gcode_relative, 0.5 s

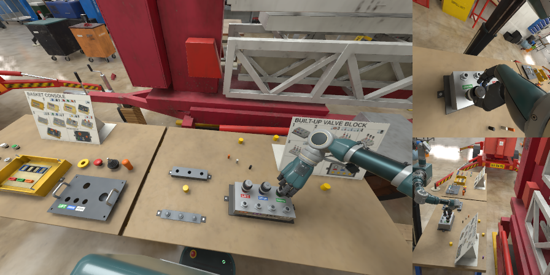R 397 -269 145, 1 1 -100, -83 56 0, 34, tips 15 22 124, 24 71 126, 6 72 125, -10 40 66, -22 40 59. Base. Camera 130 10 696, 64 13 -76, 19 -98 0

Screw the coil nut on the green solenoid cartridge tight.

G91 G1 X-0.1 Y-0.8 Z-0.5 A0.0 B-0.2 C15.9 S33.8
